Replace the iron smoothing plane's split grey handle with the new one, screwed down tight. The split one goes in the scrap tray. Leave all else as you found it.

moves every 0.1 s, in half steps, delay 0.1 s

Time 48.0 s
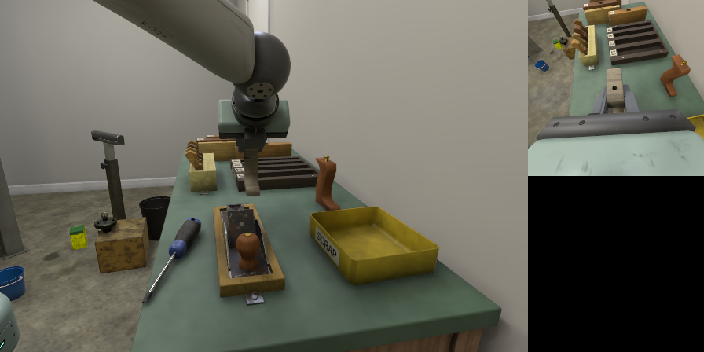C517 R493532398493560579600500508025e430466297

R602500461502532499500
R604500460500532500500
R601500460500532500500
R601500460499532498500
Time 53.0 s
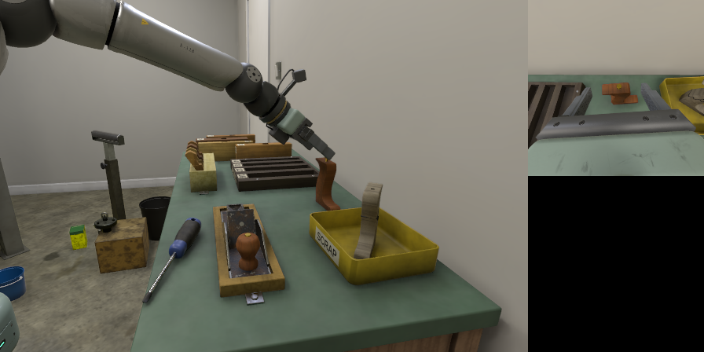C517 R530540425573564522529500404091e413478366

R515524503
R523536507
R528540509
R526538507
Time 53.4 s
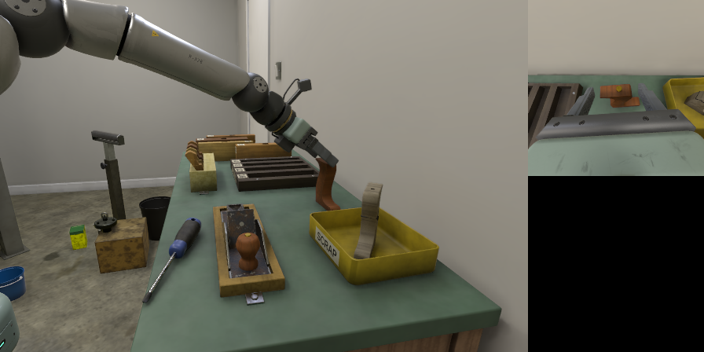C517 R534546427573564522529500404081e416481368

R519528505
R507514502
hold
hold
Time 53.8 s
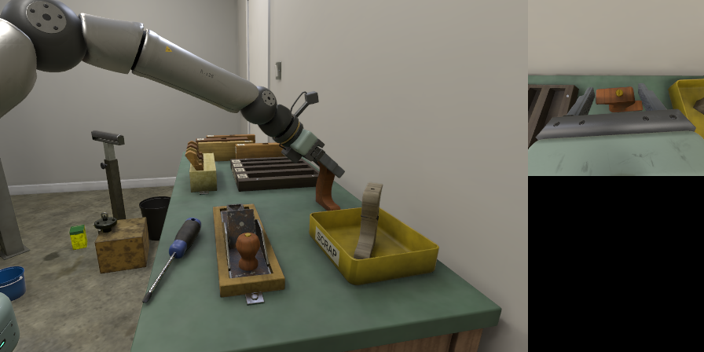C517 R537551428573564522529500404081e420486370

R502500499500500500460
R500500500500500500460
R500500500500500500460
R500500500500500500490
